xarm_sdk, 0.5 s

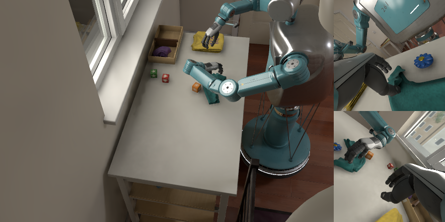R 465 -224 114, 14 11 -98, 76 63 18, 26, tips 15 26 124, 21 67 125, 4 68 126. L 426 -47 39, -27 -21 -94, 73 59 -34, 55, tips 15 -12 125, 21 -81 125, 4 -81 125. Base. Camera 496 1369 1423, 10 -63 -77, -99 -9 -6
right.set_servo_cartesian([465.3, -223.8, 113.6, 169.8, 0.0, 129.6])
right.set_gripper_position(232)
right.move_thumb(15.2, 26.1, 124.2)
right.move_index(20.7, 66.8, 125.3)
right.move_middle(4.1, 67.8, 125.6)
left.set_servo_cartesian([425.5, -47.0, 38.6, -160.0, -0.3, 128.6])
left.set_gripper_position(486)
left.move_thumb(15.3, -11.6, 124.6)
left.move_index(20.8, -81.4, 125.2)
left.move_middle(3.9, -81.5, 125.3)
base.move(0.0, 0.0, 0.0)

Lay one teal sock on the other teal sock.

right.set_gripper_position(234)
right.move_thumb(15.1, 26.0, 124.4)
right.move_index(20.7, 66.9, 125.2)
right.move_middle(4.2, 67.4, 125.7)
left.set_servo_cartesian([412.4, -60.4, 76.6, -177.6, 0.0, 128.7])
left.set_gripper_position(485)
left.move_thumb(15.5, -11.5, 124.3)
left.move_index(20.8, -81.9, 125.0)
left.move_middle(3.8, -81.7, 125.2)
base.move(0.0, 0.1, 0.0)
